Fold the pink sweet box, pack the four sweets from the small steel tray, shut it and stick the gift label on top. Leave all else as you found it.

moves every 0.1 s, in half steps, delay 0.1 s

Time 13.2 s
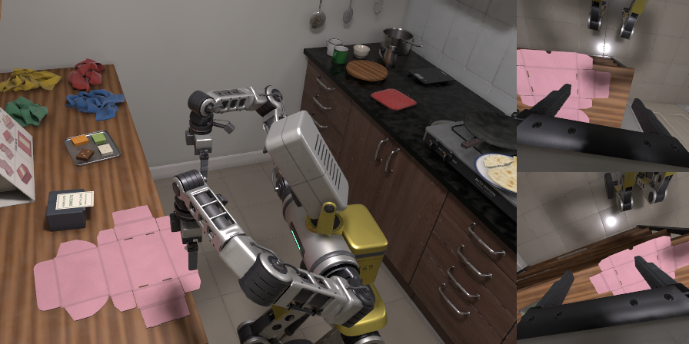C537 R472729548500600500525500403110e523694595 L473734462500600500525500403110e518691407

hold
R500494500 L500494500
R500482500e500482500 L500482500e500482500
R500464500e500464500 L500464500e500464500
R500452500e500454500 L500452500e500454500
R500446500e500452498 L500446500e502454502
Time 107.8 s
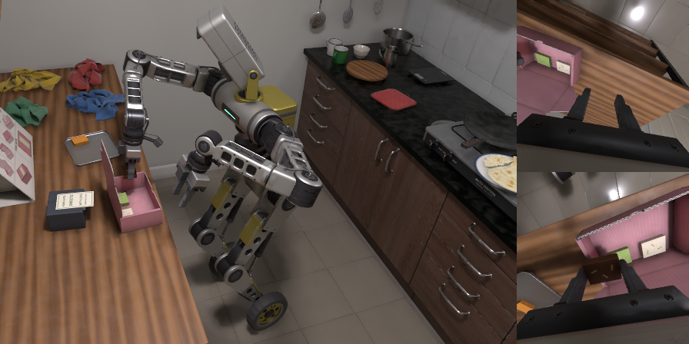C537 R411766574485599495532500405057e405696646 L459741519461592493548514413045e546706499

R562506397498482500500
R554526409498486500500
R543550429500490500500
R523578460500494500500
R506592488
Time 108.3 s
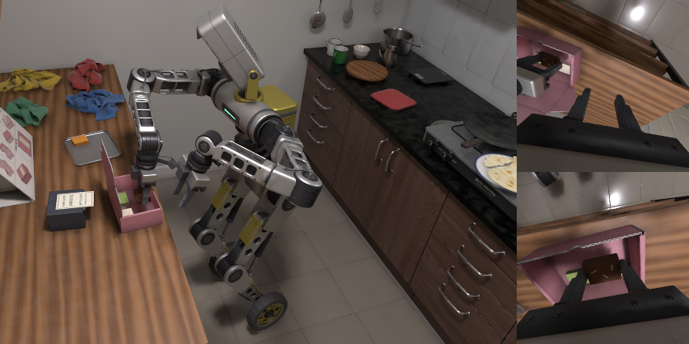C537 R424776553486599494543501410057e413704624 L459741519461592493548514413045e546706499

R498576500
R498546502
R498520502
hold
hold
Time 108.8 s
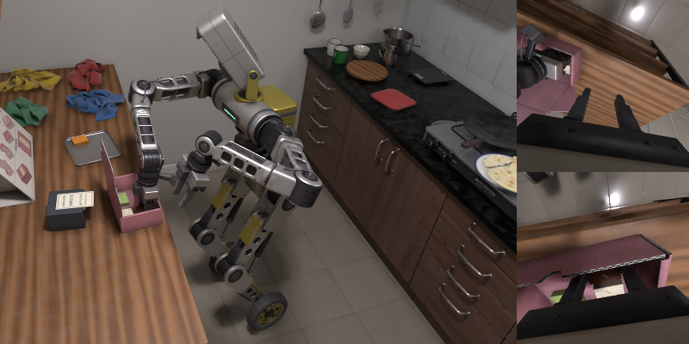C537 R424787553486599493543500410057e413710623 L459741519461592493548514413045e546706499

R500500500
R500500500500500500513
hold
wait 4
R502492500
R506450502
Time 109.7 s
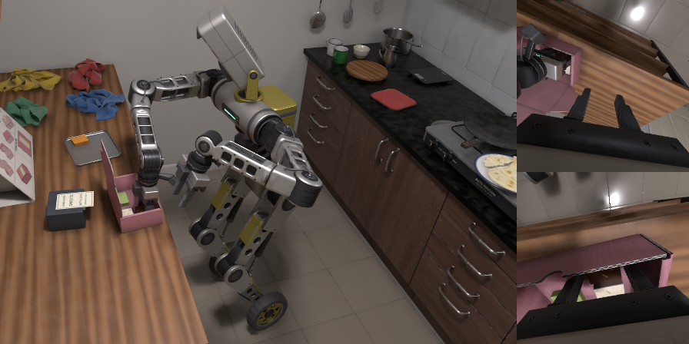C537 R424787553486599493543500410070e413710623 L459741519461592493548514413045e546706499

R506408506
R496394524500506500500
R481410546500514500500e485440552
R461446571500524500500
R442478589500532500503
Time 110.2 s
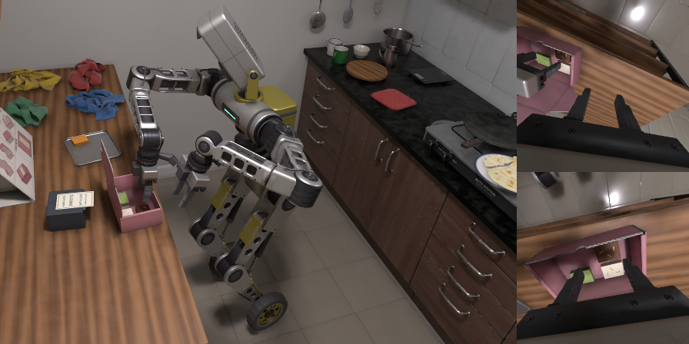C537 R422766560485599493537499407070e410697634 L459741519461592493548514413045e546706499

R434496599502536500500
R432498601502536500500
R434498601500536500500
R432498599500536500500e488496594
R430500597502538500500e494498588
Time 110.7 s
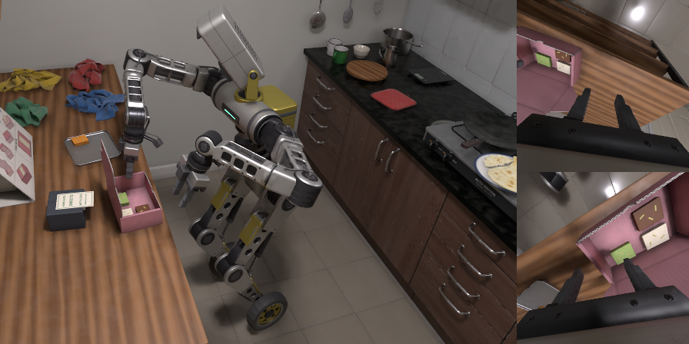C537 R404764586484599498504499400073e403695660 L459741519461592493548514413045e546706499

R428504595502538498500e498506584
R422508591502536500500e501514576
R418512586500536500500e505514568
R416514584500538500500
R416512582500538500500
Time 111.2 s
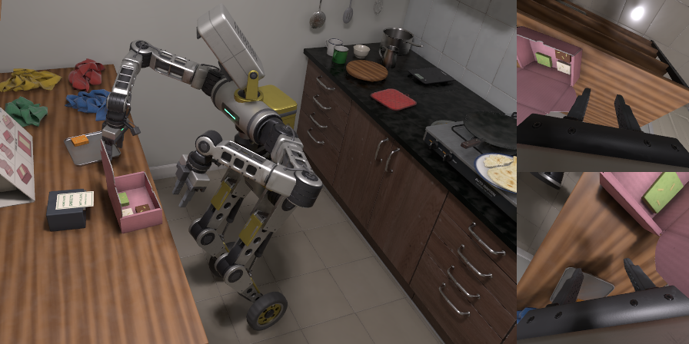C537 R384766611485599504470499404073e404698680 L459741519461592493548514413045e546706499

R416514582502538500500
R414514582502538500500
R414514584502538500500
R416514584500538502500
R416514582500538502500e502508510
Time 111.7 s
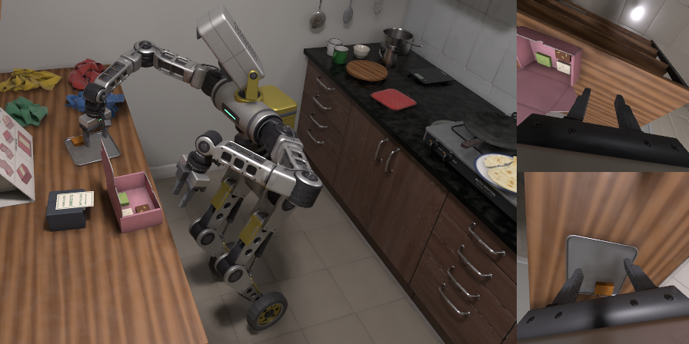C537 R361769633488599509439500421073e405704689 L459741519461592493548514413045e546706499

R416516580500536502500
R423522573500534502500
R437530563500528500500
R463522537502516500500
R488508512
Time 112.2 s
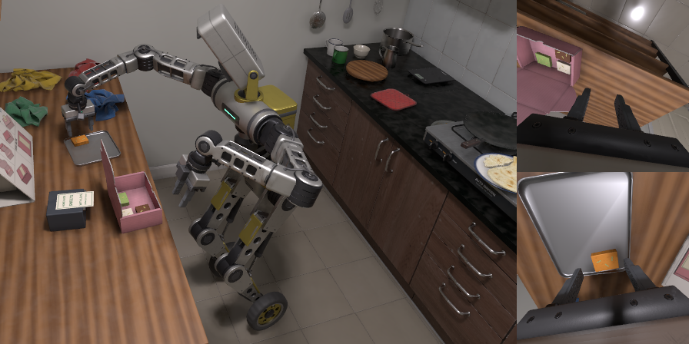C537 R341775652492599512418500443073e403708687 L458741520461592493548514413045e546706499

R498500498500500502500
hold
R500504498
R500530498
R502556496
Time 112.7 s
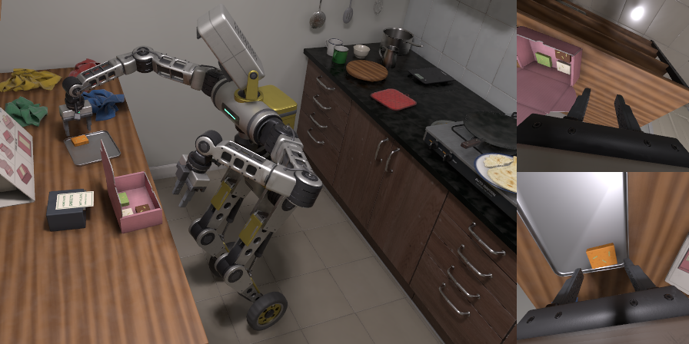C537 R340777652491599513418500443073e403709686 L459741519461592493548514413045e546706499

R500556498
R500540498
R500520500
hold
R500500500
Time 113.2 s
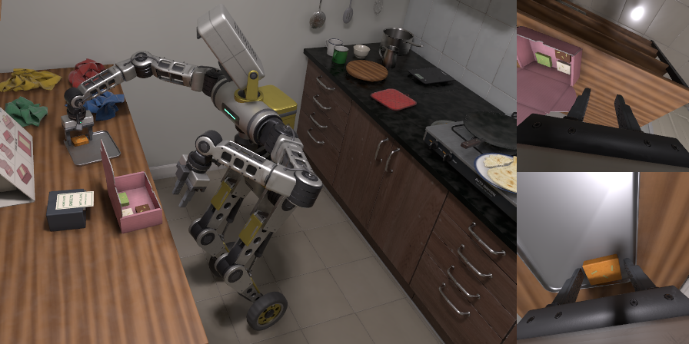C537 R341787652491599513418500443073e402713685 L459741519461592493548514413045e546706499

R500500500500500500481
hold
hold
hold
R500496500
R500470500
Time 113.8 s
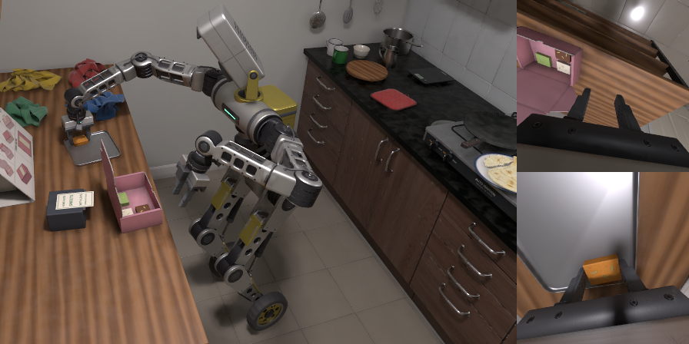C537 R341787652491599513418500443056e402713685 L459741519461592493548514413045e546706499

R500444500
R500454500
hold
R500500500
hold
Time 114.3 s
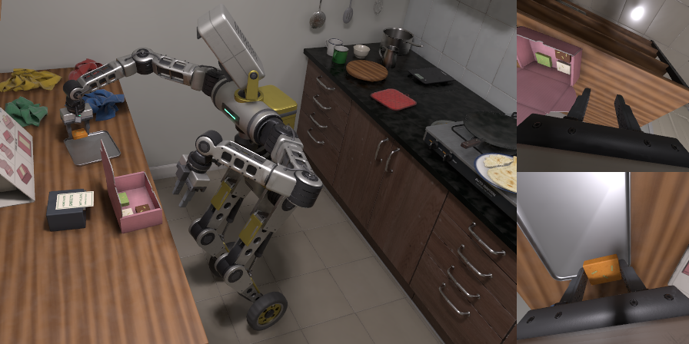C537 R341779652491599513418500443056e403710686 L459741519461592493548514413045e546706499

R504492496
R516462484500494500500
R533432469500486500500
R557444443500474500500e510464512
R577474423500464500500
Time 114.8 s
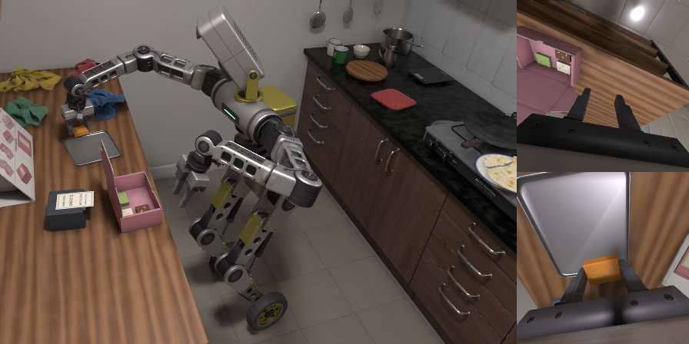C537 R345770647490599512422499438056e405704689 L459741519461592493548514413045e546706499

R588492414500460500500
R590494412500460498500
R592494412500460498500
R592492410500460500500e495482468
R590492412500460500500e493480458
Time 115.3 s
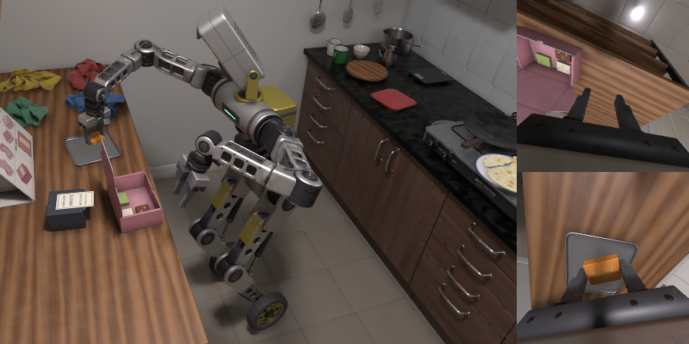C537 R367768627487599508446500416056e405701687 L459741519461592493548514413045e546706499

R590494412500460498500e493480450
R590494412500460498500
R588494412500458500500
R584496410500452500500
R580500404498446498500
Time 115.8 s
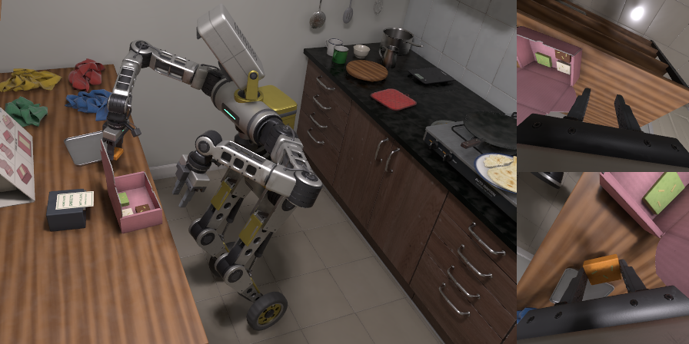C537 R393766601484599503486500401056e403696668 L459741519461592493548514413045e546706499

R576502401498442498500
R572506401500440500500e508500412
R562526413500446500500e510510418
R549550429500456500500e509522428
R529580461498474498500
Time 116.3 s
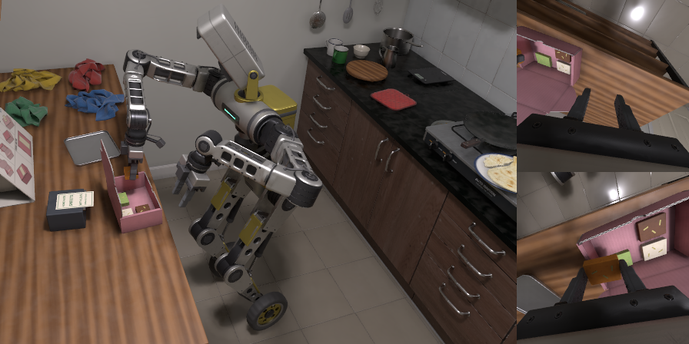C537 R412769576485599495536500407056e405699646 L459741519461592493548514413045e546706499

R510594486
R500576502
R498546502
R498520500
hold
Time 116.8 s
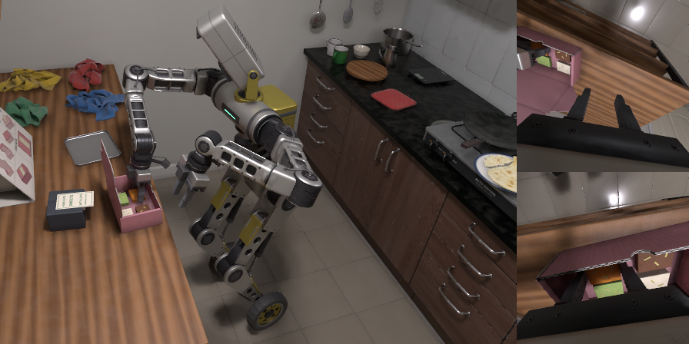C537 R414787573486599493543499410056e404708642 L459741519461592493548514413045e546706499

hold
hold
R500500500500500500514
hold
hold
hold
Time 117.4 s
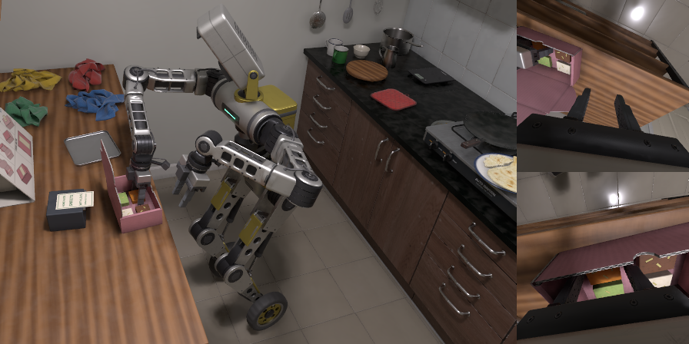C537 R414787573486599493543499410070e404708642 L459741519461592493548514413045e546706499

R502472502 L486500498508486496500
R506424504 L460502495524464488500
R498390510496512498495 L442504493536446483500
R486384522490534490500 L436504493540440481500
R471396533480558482493e496456580 L436502493540440481500
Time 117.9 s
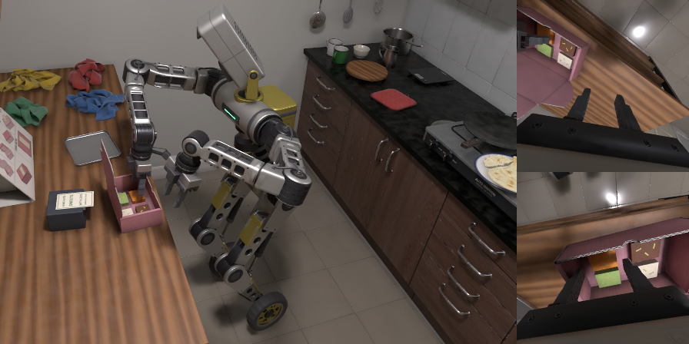C537 R414771575487599491537497407065e404698649 L450741518471596501572523435045e532703499

R459414543474578478500e494476598 L436502493540440481500
R449428547473588471493e496492606 L436502493538442481500
R443436549473590467500e502500602 L436502493538442481500
R433444543475588462496e506506588 L434502493538440481500
R419458534481584452500 L436504493540440481500
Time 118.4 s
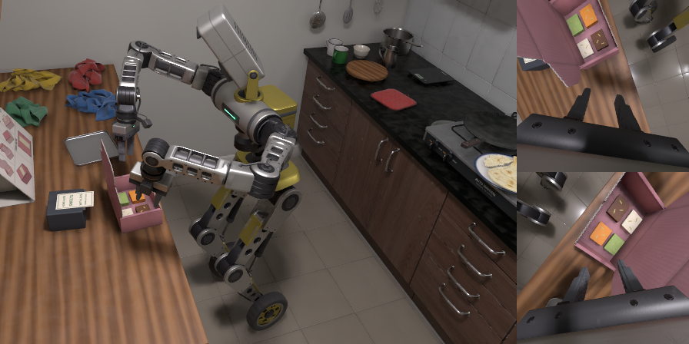C537 R402749586499596473462475411047e404696676 L433742516482595525597521492045e512703503

R409470528485578442497 L436504491540440483500
R403478526487576436500 L436502491538440483500
R424484519489558448500 L450500493528454487500
R462492509495528474500 L474502495514478492500
hold
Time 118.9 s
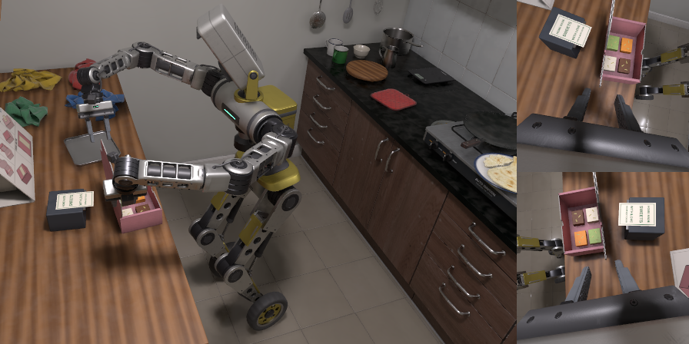C537 R380742593522587455410500457044e403702681 L418742515479587545591500542045e498706509

hold
L502500500
hold
hold
R506526486500500502493 L494524512500500502493
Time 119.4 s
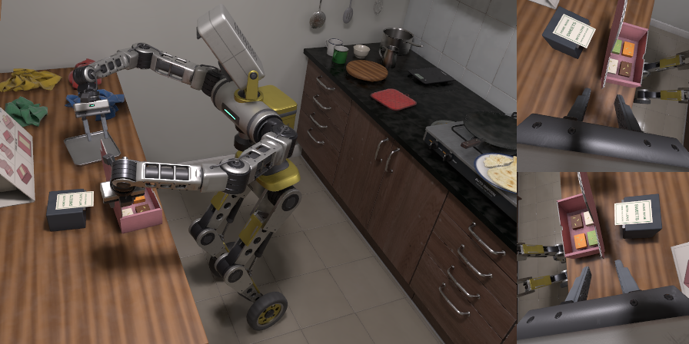C537 R380742593522587455410500457044e403702680 L418742514479587545590500543045e498706508

R513552472500500500486 L486552526500500500486
R517566466 L483566532
R517560468500500500480 L485558530500500500480e498520500
R510536480 L492536520e500508500
R504512494500500500490 L498512506500500500490
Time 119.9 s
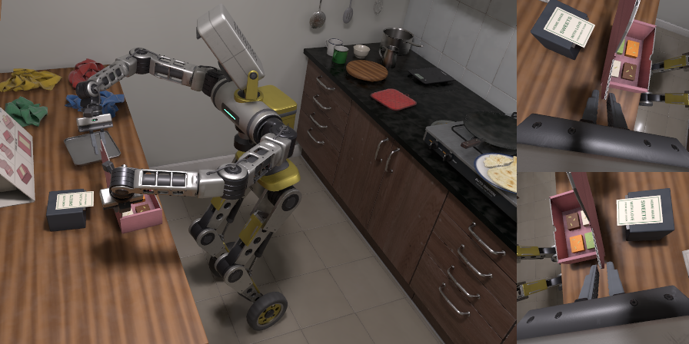C537 R383755586522587455410500457010e401706676 L414755521479587545590500543011e497711508

hold
R502500502500504500500 L502498500500494502500
R512500504500530500500 L510498506500470502500
R522500506500556502500e513474544 L518498512500444500500
R528500505500570500500e517464544 L522498518500430500500
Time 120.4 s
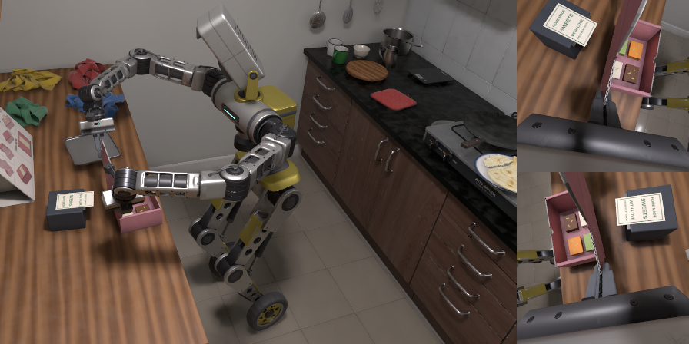C537 R384756586518587453406500465002e402706679 L415756521474587543586500551003e501711506

R528500501500572500500 L522498522500428500500
R528500499500570500500 L518500524502430500500
R528500497500568500500 L515500526502432500500
R528502491500568500500 L511500528502432502500
R526502489498570502500 L509500528500432502500
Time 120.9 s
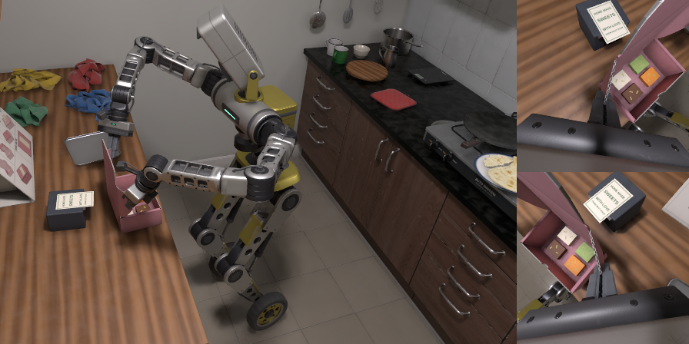C537 R392756586485586451404499528002e405696684 L420756527453586519538501592003e516704501

R526502487496570502500 L505502530500430504500
R524504482496570502500e502466420 L501502530502430506500
R522504478494572504500 L499504530502430508500
R520506478492570506500 L497504530502430510500
R520514488486552518500 L504512524496448522500
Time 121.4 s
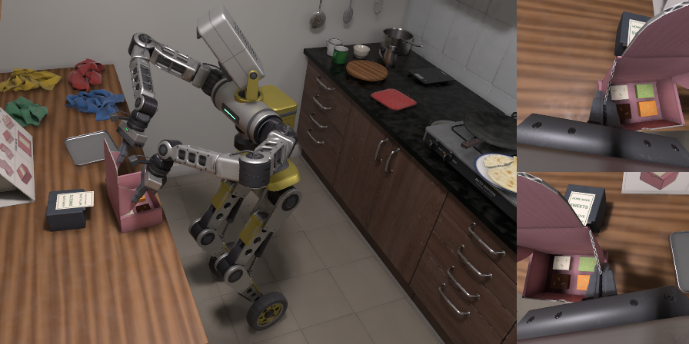C537 R399756582452583470446499584002e406687661 L421757535447583482469501595003e507696506

R522522500479528536500 L514522518485474538500e478514506
R524532510479506548500 L522530510479494548500e496534492
R520534514481494552500 L522534506475506548500e498554488
R514530512485492544500 L518530504477508540500e496556490
R508516504492496522500 L510516502490504520500
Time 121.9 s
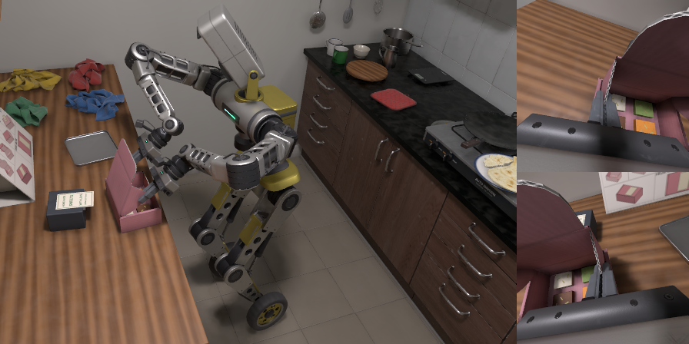C537 R405763583424553464458501591002e407692644 L425763539424553463456500590003e504705505

R502504500
hold
R500500500 L500502500
R500500500502500500522
hold
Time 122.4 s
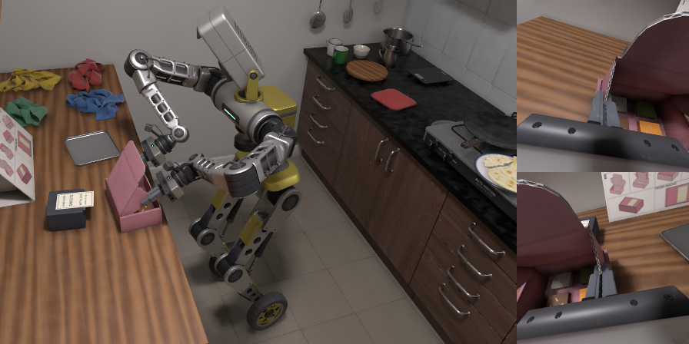C537 R405764583421548462457501590002e407693643 L426764539421548462457500590003e504706505

hold
hold
R516490506502500492500
R548468523510500476500e507460530
R557446535521492472500
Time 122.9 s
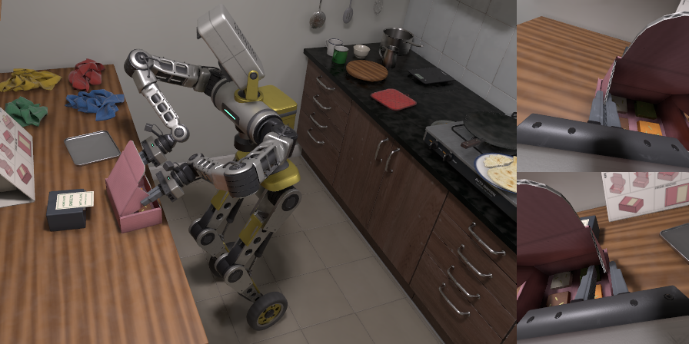C537 R407763584422550463457500590024e407692644 L426764539421548462457500590003e504706505

R531430539528474487503
R497430536534456499506
R477442528540442505500e525452631
R472452517544436507507e536458615
R472448499544438507500e540460581
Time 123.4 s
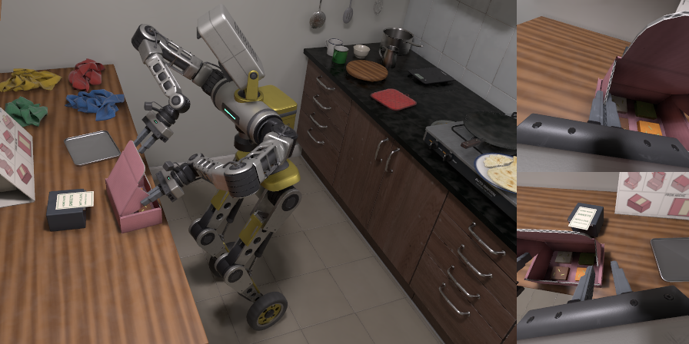C537 R411746593440569459429479567037e414675675 L426764539421548462457500590003e504706505

R472438483542438507500e535468547
R475434470542438507506e522476514
R477434454544438507500e500492482
R483440440546436507500e485504448
R494466420544436507500
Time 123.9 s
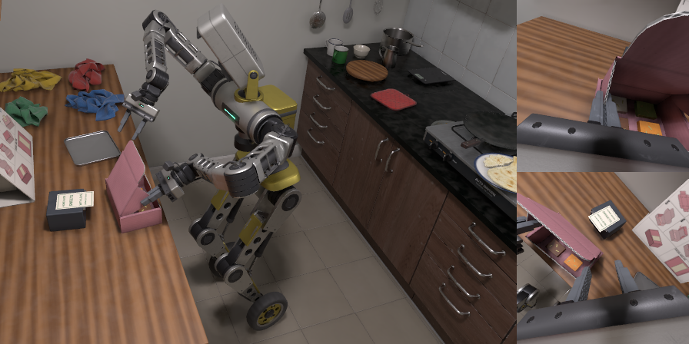C537 R404729586459582461409458507043e417670676 L426764539421548462457500590003e504706505

R506494402538442505500
R518526398528458505500
R526544414516474504500
R531542457508488500500
R532530495502498496500
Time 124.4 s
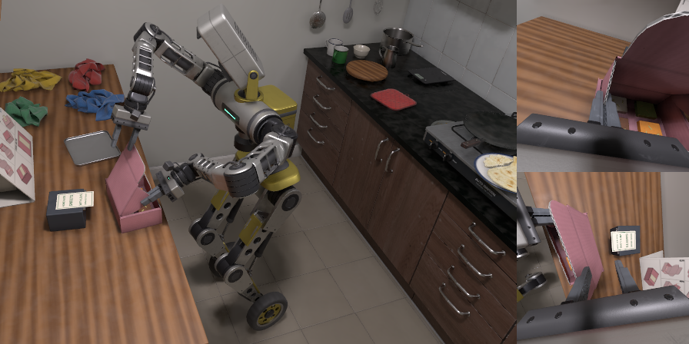C537 R408733563470591470417460461043e416673650 L426764539421548462457500590003e504706505

R530528515502500494500
R528536515504500492500
R518546510506500488500e494512494
R510552506506500484500
R498554502508500482500
